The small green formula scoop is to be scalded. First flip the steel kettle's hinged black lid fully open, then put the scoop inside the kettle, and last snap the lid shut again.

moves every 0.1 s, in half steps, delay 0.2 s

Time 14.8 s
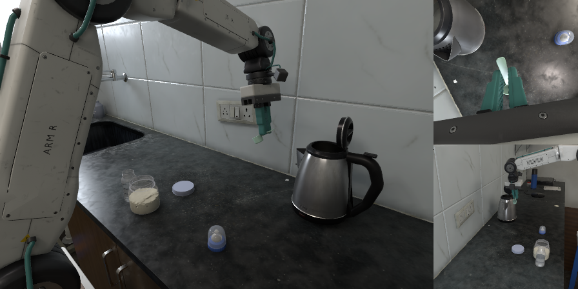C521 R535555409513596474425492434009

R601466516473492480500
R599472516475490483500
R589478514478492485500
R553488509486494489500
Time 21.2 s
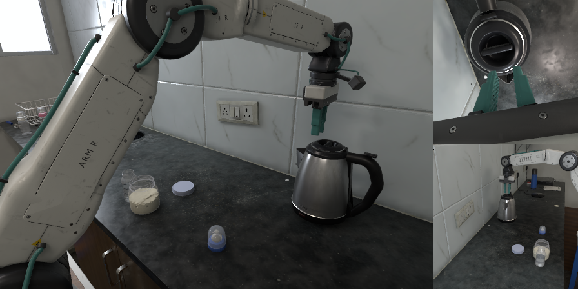C521 R567554408500600500435500424037

R462446474
R475466483
R489484492
hold
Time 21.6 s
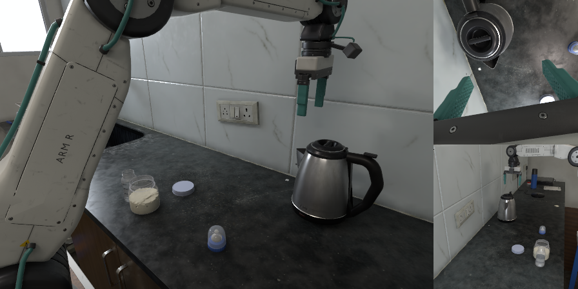C521 R559538402501600500435501424100

hold
hold
hold
hold
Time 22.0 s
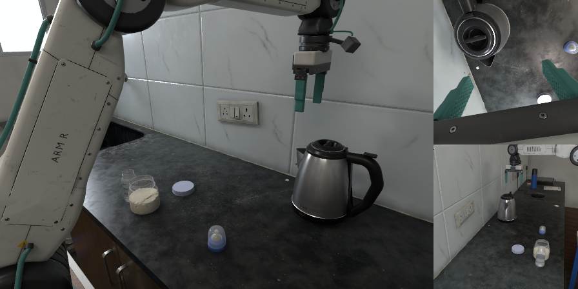C521 R557536401500600500435500424100

hold
hold
hold
hold
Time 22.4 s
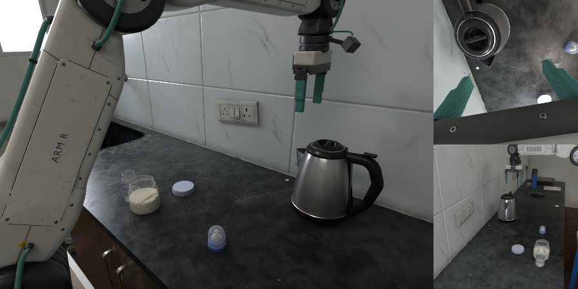C521 R557536401500600500435500424100

hold
hold
hold
hold
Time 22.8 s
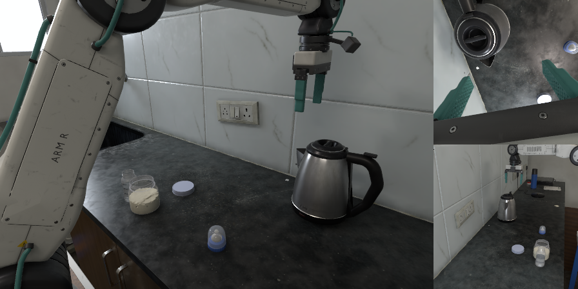C521 R557536401500600500435500424100

hold
hold
hold
hold
